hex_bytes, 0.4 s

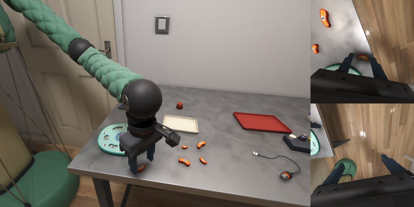R -221 133 42, 0 100 0, -3 0 -100, 110. L -23 348 278, 0 100 0, -69 0 -72, 53. Camera 378, 2 48 88, 100 -4 0

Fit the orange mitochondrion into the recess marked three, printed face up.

7FF8018008008008000007F780687780080080084A
